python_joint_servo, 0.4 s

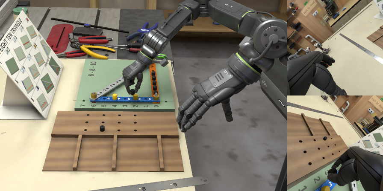R joints 105 68 -120 112 67 -40 37, 522 -276 93, 1 0 -100, 95 32 1, 4, tips 13 27 104, 13 51 106, 6 37 54, -8 34 49, -18 33 44. L joints 163 64 -134 107 102 -76 36, 471 319 394, 0 0 -100, -100 0 0, 81, tips 13 10 103, 18 -89 104, 3 -90 105, -11 -90 102, -24 -88 86. Torso joints 773. Base. Camera 710 879 829, -16 -82 -54, -98 17 3
right.servo_j([1.838, 1.194, -2.097, 1.960, 1.163, -0.706, 0.647])
right.gripper.move(0.004)
right.move_thumb(0.013, 0.027, 0.104)
right.move_index(0.013, 0.051, 0.106)
right.move_middle(0.006, 0.037, 0.054)
right.move_ring(-0.008, 0.034, 0.049)
right.move_little(-0.018, 0.033, 0.044)
left.servo_j([2.844, 1.109, -2.331, 1.866, 1.779, -1.322, 0.629])
left.gripper.move(0.081)
left.move_thumb(0.013, 0.010, 0.103)
left.move_index(0.018, -0.089, 0.104)
left.move_middle(0.003, -0.090, 0.105)
left.move_ring(-0.011, -0.090, 0.102)
left.move_little(-0.024, -0.088, 0.086)
torso.move(0.773)
base.move(0.000, 0.000, 0.000)

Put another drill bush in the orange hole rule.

right.servo_j([1.873, 1.550, -2.081, 1.937, 1.491, -0.731, 0.017])
right.gripper.move(0.000)
right.move_thumb(0.014, 0.038, 0.101)
right.move_index(0.015, 0.039, 0.102)
right.move_middle(0.006, 0.037, 0.053)
right.move_ring(-0.008, 0.035, 0.048)
right.move_little(-0.018, 0.034, 0.043)
left.servo_j([2.842, 1.109, -2.331, 1.866, 1.777, -1.321, 0.630])
